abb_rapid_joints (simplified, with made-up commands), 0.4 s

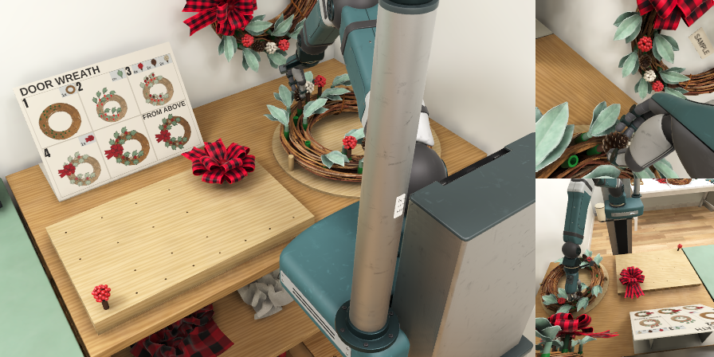R joints 22 58 73 12 -10, 724 -265 101, -2 -10 -99, 97 -25 1, 27, tips 16 26 125, 24 68 125, 6 68 125. Torso joints 717. Base. Camera -412 541 940, 66 -40 -64, -54 -84 -3
MoveAbsJ [22.5,57.8,72.8,11.7,-9.9], v10, fine, tool0;
g_MoveTo 26.7;
Set_thumb [15.5,26.2,124.6];
Set_index [24.3,67.6,125.3];
Set_middle [6.1,68.1,125.3];
Set_torso [716.6];
Set_base [0.0,0.0,0.0];

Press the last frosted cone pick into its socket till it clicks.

g_MoveTo 8.9;
Set_thumb [15.5,28.1,124.8];
Set_index [23.2,66.1,125.4];
Set_middle [6.1,65.5,125.5];
